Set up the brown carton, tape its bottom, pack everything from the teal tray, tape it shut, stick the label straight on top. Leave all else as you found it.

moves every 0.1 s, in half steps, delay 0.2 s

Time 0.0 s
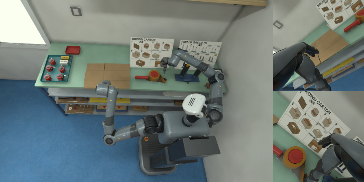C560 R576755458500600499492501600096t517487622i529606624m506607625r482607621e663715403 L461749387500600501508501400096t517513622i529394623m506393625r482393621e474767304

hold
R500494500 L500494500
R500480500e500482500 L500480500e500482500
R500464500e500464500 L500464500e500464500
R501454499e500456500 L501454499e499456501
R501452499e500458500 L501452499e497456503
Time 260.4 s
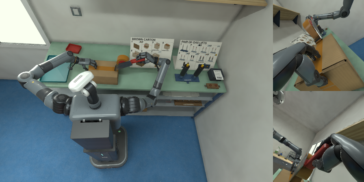C560 R520738456404529495471405511016t517529623i525561626m506562625r487550619e547771379 L414774458537593507409538483064t517493623i527414625m506412624r484414621e336715379

R501502501499500507500
Lt501494500m500503501
Lm500504501
R503498500501500504500
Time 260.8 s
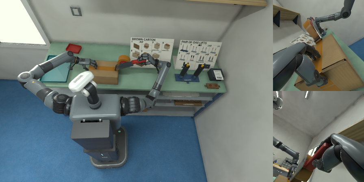C560 R521739456403525495474404512016t517529623i525560626m506562625r487550619e545773379 L414774458537593507409538483063t517493623i527414625m506412625r484414621e336715379

Lt501494501m500505501
R509500503501498504500
R521504504506492503500 Lm500505501
R533506504506492503500
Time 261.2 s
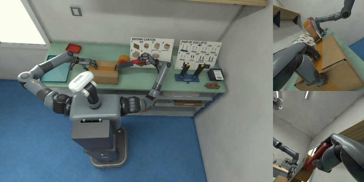C560 R522739456403525495475404511016t517529623i525560626m506562625r487550619e545772380 L414774458537592507409538483063t517493624i527414625m506412625r484414621e336715379

R537510502503494503500 Lm500506500
R530518501501498504500 Lt501494500
R514530503 Lm500506500
R499532501500500506500
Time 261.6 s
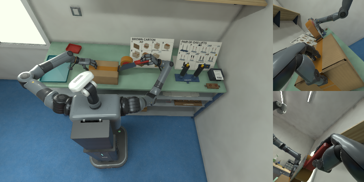C560 R529742456403524492475403507016t517529623i525560626m506562625r487550619e547768383 L414774458537592507409538483063t517493624i527414625m506412625r484414621e336715379

R487522502
R486510500 Lt501493499m500507499
hold
hold
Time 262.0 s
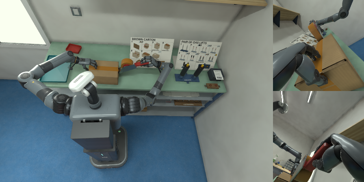C560 R528747456403524492475403507016t517528623i525560625m506562625r487550619e546770383 L414774458537593507409538483064t517494624i527414625m506413625r484414621e336715379

Lm500507500
Lt501492500
R496502501500500508500
R499508501500500511500 Lt501491500
R500514500497500514500
R497518500496502516500 Lm500508500
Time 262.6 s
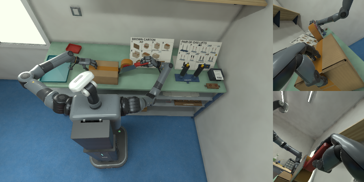C560 R528748456403523492476403507016t517528623i525559625m506562625r487550619e545770383 L414774458537592507409538483064t517494623i527414625m506413624r484414621e336715379

R489514500497502511500
R477504500499502501500
R466486500500500492500 Lt501490501
R455464501498500484500t507533488
